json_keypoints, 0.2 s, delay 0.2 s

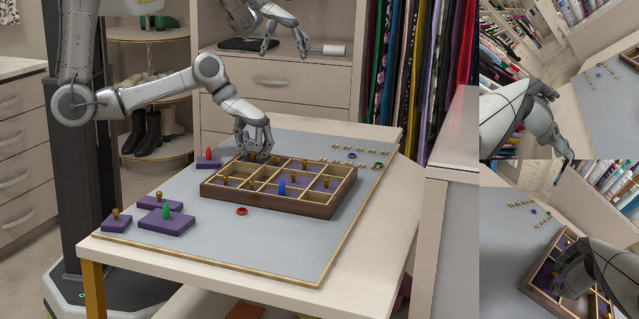R 452 -245 58, 1 -1 -100, 99 -16 1, 25, tips 15 31 134, 26 71 136, 6 72 135, -11 43 71. L 475 106 242, 0 0 -100, -100 0 0, 104, tips 9 10 133, 25 -112 135, 6 -113 135, -11 -113 131. Base. Camera 701 -1606 563, -19 92 -35, 98 20 0
{"right": {"points": [451.5, -243.3, 178.5, 430.3, -241.5, 58.3, 474.4, -248.6, 58.7], "thumb": [15.3, 30.5, 134.1], "index": [26.0, 70.6, 135.6], "middle": [6.5, 72.1, 135.0], "ring": [-10.8, 43.5, 71.5]}, "left": {"points": [475.8, 105.9, 361.8, 413.6, 105.9, 242.0, 537.3, 106.0, 241.7], "thumb": [8.8, 9.9, 133.1], "index": [24.9, -112.4, 134.9], "middle": [6.5, -112.6, 135.3], "ring": [-11.3, -113.2, 131.3]}, "base": [0.0, 0.0, 0.000]}

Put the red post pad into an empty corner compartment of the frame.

{"right": {"points": [450.0, -243.0, 190.9, 429.1, -241.2, 70.7, 472.6, -248.3, 71.1], "thumb": [15.3, 30.2, 134.4], "index": [26.0, 71.1, 135.5], "middle": [6.5, 71.9, 135.0], "ring": [-10.8, 43.5, 71.8]}, "left": {"points": [475.7, 106.1, 361.8, 413.6, 106.1, 242.0, 537.3, 106.2, 241.7]}}
